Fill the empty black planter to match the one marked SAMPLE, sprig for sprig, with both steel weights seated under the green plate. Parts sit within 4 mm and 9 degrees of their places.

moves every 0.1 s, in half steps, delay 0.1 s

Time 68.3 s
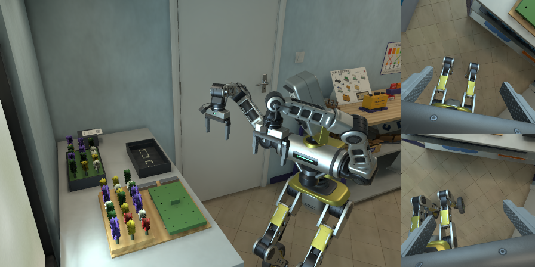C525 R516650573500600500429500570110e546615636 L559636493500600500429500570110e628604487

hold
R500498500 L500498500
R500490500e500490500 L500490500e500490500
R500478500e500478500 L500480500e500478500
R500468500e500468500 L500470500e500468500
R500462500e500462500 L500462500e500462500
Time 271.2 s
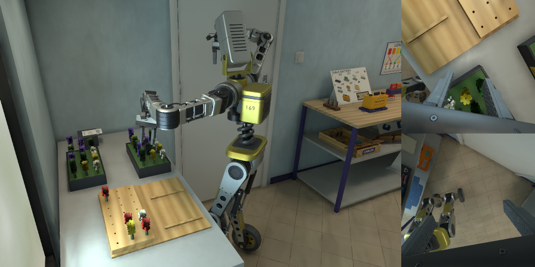C525 R524594731500600500545500589110e593560722 L433660569490597476407499536048e467606516

L514506396
L514508396
L512506397
L510506398
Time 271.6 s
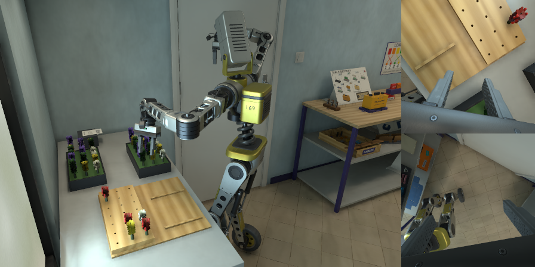C525 R525594731500600500545500589110e593560722 L436661546491597476407500536048e488610504

L512506397e575516485
L511506395
L514506396
L514506396
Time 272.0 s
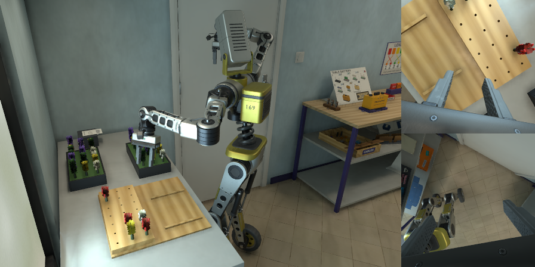C525 R525594731500600500545500589110e593560723 L438663523490597476407500536048e505613500

L512506397e546508499
L512508397e536506501
L512512399e528502501
L512524405e520504502
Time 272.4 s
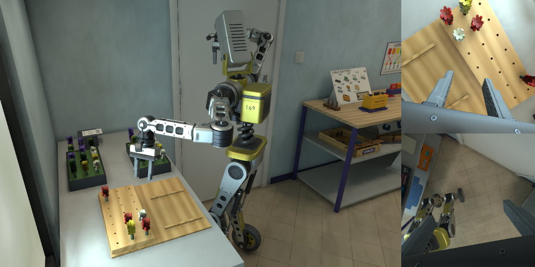C525 R525595731500600500545500589110e593560722 L440664500491597476407500536048e516614499

L508536423e509506501
L506542454e504504501
L502536482e498508501
L501518496e498506501
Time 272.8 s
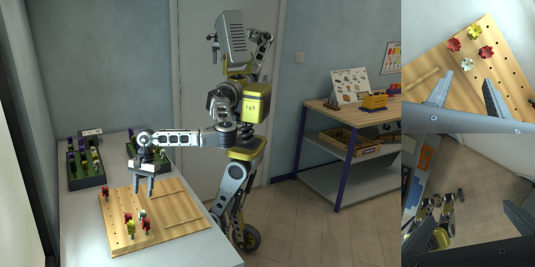C525 R525595731500600500545500589110e593560723 L442671483491597476407500536048e519615499

L500506500e500500500
hold
hold
hold
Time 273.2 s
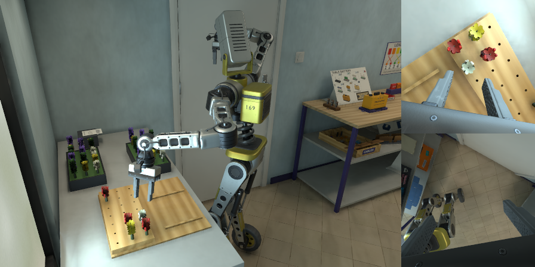C525 R525594731500600500545500589110e593560723 L442674483490597476407500536048e519615500

L496524495
L494550489
L493558485
L495556485
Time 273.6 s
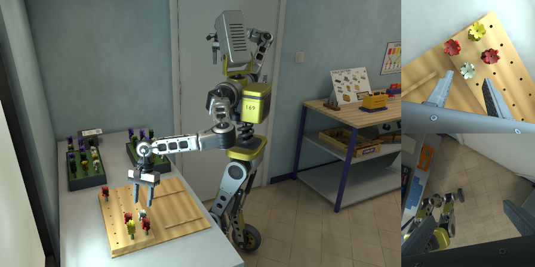C525 R524594731500600500545500589110e593560723 L442681481491597476407500536048e518615499

L496550487
L497540491
L498522494e492510501
hold
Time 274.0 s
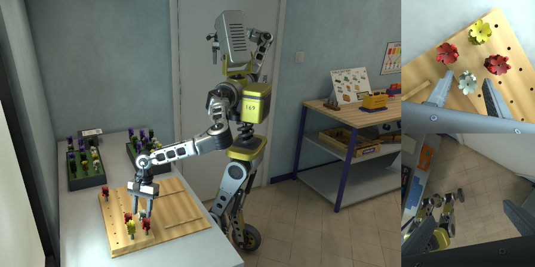C525 R524594731500600500545500589110e593560723 L441691479491597476407500536048e515616500

hold
L500500500500500500460
L500500500500500500460
L500500500500500500460
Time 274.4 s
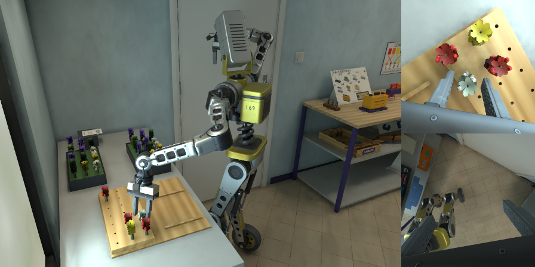C525 R525594731500600500545500589110e593560723 L441691479491597476407500536030e514617500

L501500502500500500490
L500494500500500500490
L500464500500500500490
L499430503
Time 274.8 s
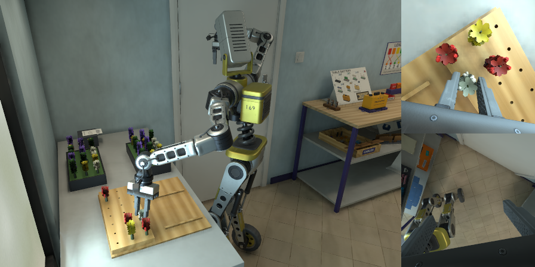C525 R524594731500600500545500589110e593560722 L441690479491597476407500536028e515617500

L498408511
L496404525e508490499
L489420554499500498500e496494499
L483440582e483498499
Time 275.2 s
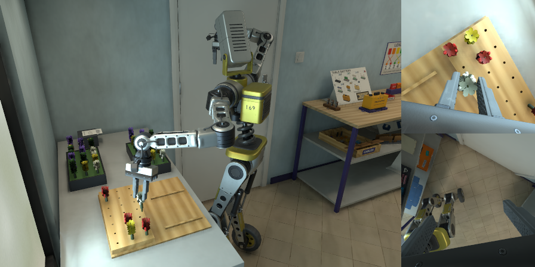C525 R525594731500600500545500589110e593560722 L440670483490597476407499536028e517614499

L478462598
L478480604
L478488609
L478488609
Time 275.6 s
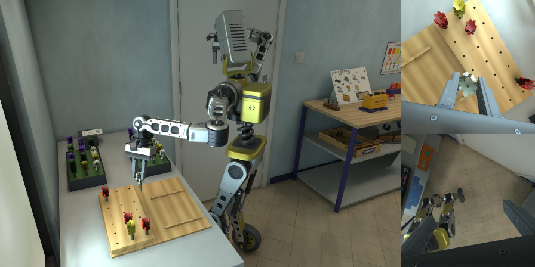C525 R525594731500600500545500589110e593560723 L435663505491596475407500536028e511613499

L478488609
L479488608
L479486606
L477486607
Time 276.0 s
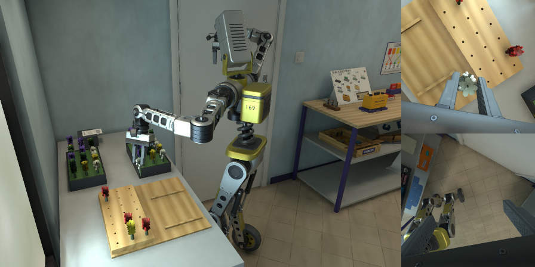C525 R524594731500600500545500589110e593560723 L431660529491596475407500536028e498611501

L478488609
L479488608
L479488606
L477488607
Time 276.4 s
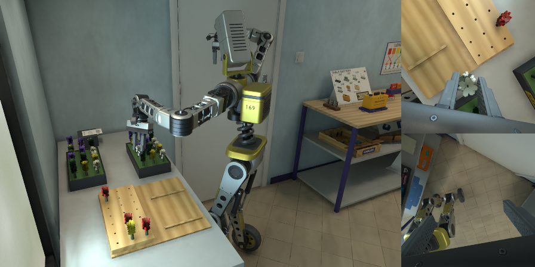C525 R524594731500600500545500589110e593560723 L426657553491596475407501536028e479607508

L477486607e419480565
L479486606e423478572
L479486608e429476579
L479488608
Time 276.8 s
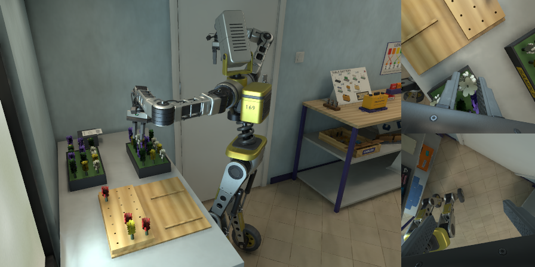C525 R525595731500600500545500589110e593560723 L422654577491597475407501536028e460603523

L477486607
L477488607
L479488606
L479486606
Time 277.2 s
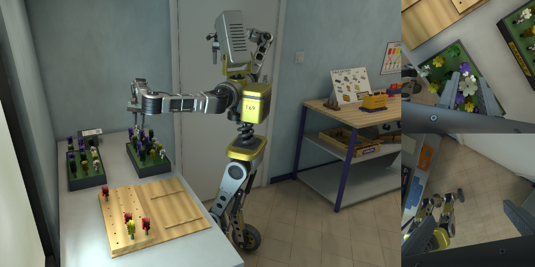C525 R524594731500600500545500589110e593560722 L417651601491597475407501536028e447600543

L479486608
L479488608e482486609
L477488607
L476490605
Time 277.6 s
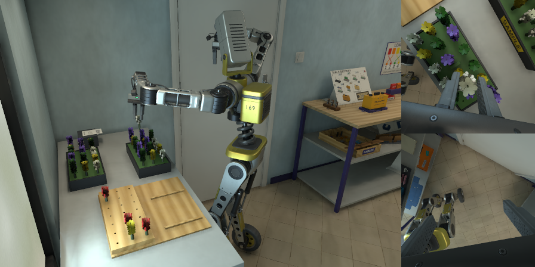C525 R524594731500600500545500589110e593560722 L413648625492597475407501536028e441598567

L478512598
L481534587
L488560557
L493580530
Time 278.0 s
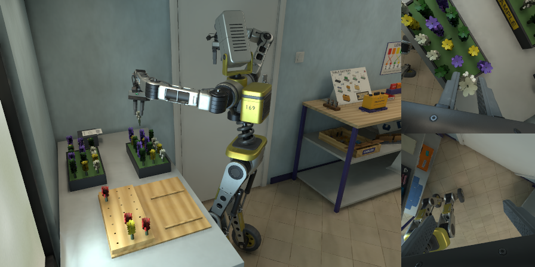C525 R525595731500600500545500589110e593560723 L409652645492597475407501536028e443599591

L494590508e502538512
L496588499
L500578500
L500562500
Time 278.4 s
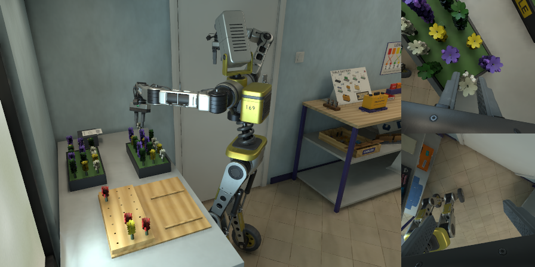C525 R524594731500600500545500589110e593560723 L408671647491597475407501536028e444608596

L500536500
hold
hold
hold
hold
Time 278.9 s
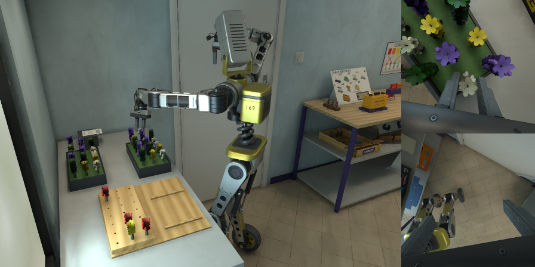C525 R524594731500600500545500589110e593560723 L408678647491597476407500536028e444613597

hold
L499498498
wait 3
L500502500
L499506498
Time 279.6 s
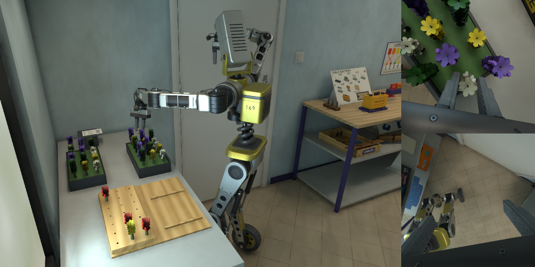C525 R525594731500600500545500589110e593560723 L408678647491597476407500536028e444613596

L499510496
L499512496
L500512500
L500512500
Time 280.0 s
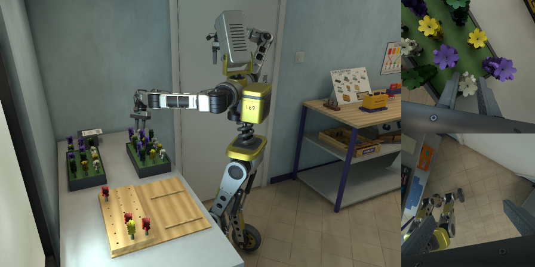C525 R524594731500600500545500589110e593560723 L408680647491597476407500536028e444614596

L500510500
L500512500
L500512500
L500512500
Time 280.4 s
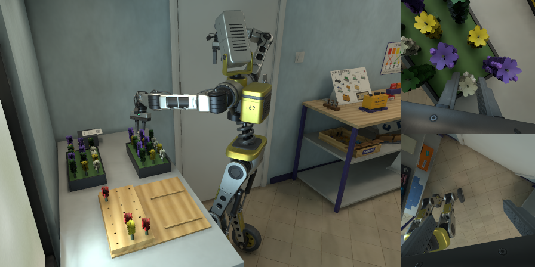C525 R525594731500600500545500589110e593560723 L408683647491597476407500536028e444615596

L500510500
L500512500
L500510500
hold
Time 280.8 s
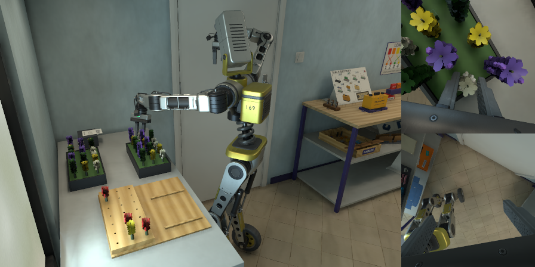C525 R525594731500600500545500589110e593560723 L408685647491597476407500536028e445616597

hold
L500502500500500500516
hold
hold
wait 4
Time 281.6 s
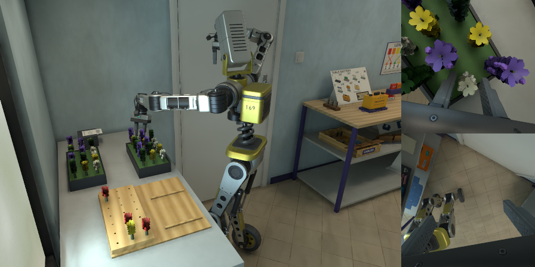C525 R525594731500600500545500589110e593560723 L408685647491597476407500536044e445617597

hold
L500488500
L500456500
L499424498e492454490
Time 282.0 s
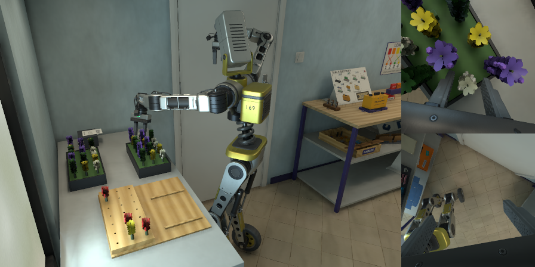C525 R524594731500600500545500589110e593560723 L408683647491597476407500536044e445616597

L501404496
L503400484500500500504
L506414456
L512438429
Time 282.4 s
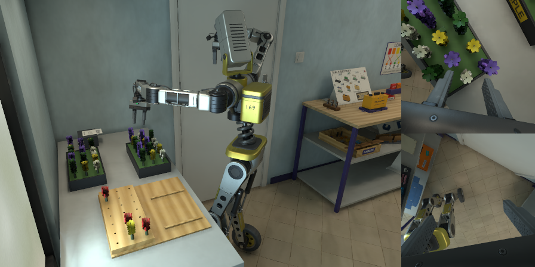C525 R525595731500600500545500589110e593560723 L408663644490597476407500536048e443606593

L515472406
L516496396e497490391
L516508391
L518512391
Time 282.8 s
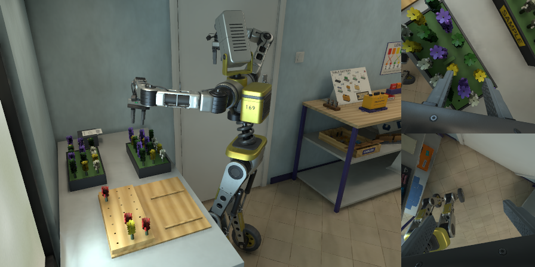C525 R524594731500600500545500589110e593560723 L411657623490597476407499536048e441601571

L518512391
L517512393
L517512393
L519512392
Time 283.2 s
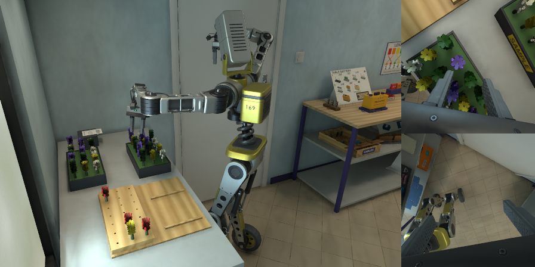C525 R524594731500600500545500589110e593560723 L415660599490597476407500536048e445603548

L519512392e552504411
L517510393e557506418
L515508394e564508421
L517510393
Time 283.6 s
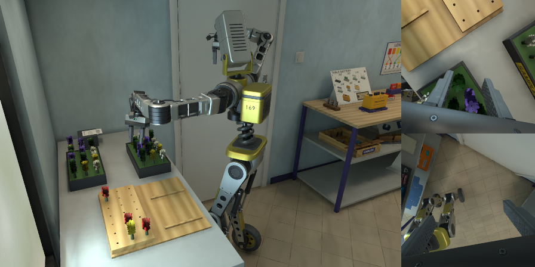C525 R524594731500600500545500589110e593560723 L419662576490597476407500536048e456604527

L517510393
L519510392
L517510393
L517510393
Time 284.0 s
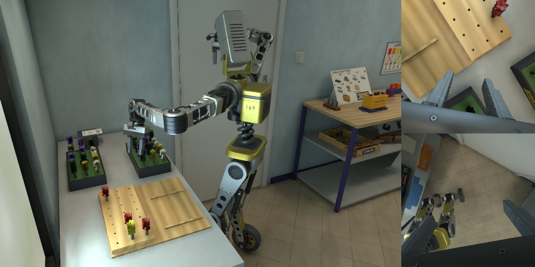C525 R524594731500600500545500589110e593560723 L422664552491597476407500536048e473607512

L517510393
L517510393
L517510393
L517510393e568510481
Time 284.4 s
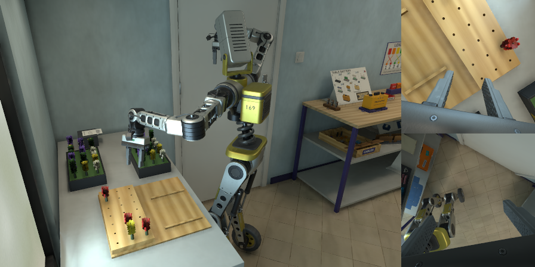C525 R525594731500600500545500589110e593560723 L426666528491597476407500536048e490609503

L517510393e559512487
L517510393e552510491
L517510393e542506494
L517510393e537504496
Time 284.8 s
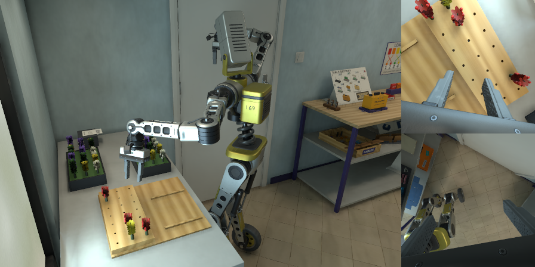C525 R524594731500600500545500589110e593560722 L429669504491597476407500536048e503611500

L519510392e527502497
L519510392e516504499
L517510395
L516510402
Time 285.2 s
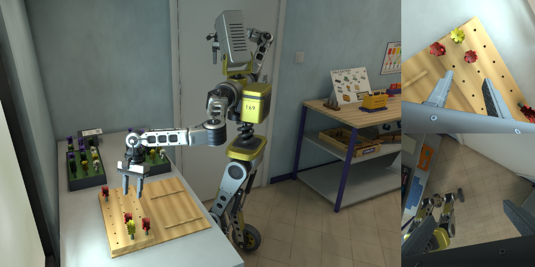C525 R525594731500600500545500589110e593560723 L433671480491597476407500536048e509612499

L512512424
L507512451
L503506478
hold
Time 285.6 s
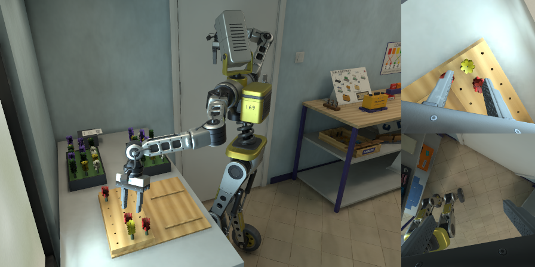C525 R524594731500600500545500589110e593560723 L435673465491597476407500536048e509612499

L500500500
hold
L497508499
L496530493
L494550489
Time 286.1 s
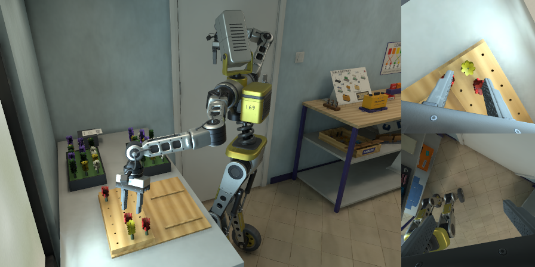C525 R525594731500600500545500589110e593560723 L435674465491597476407500536048e509612499

L494558487
L496556487
L496548487e478514503
L497536491
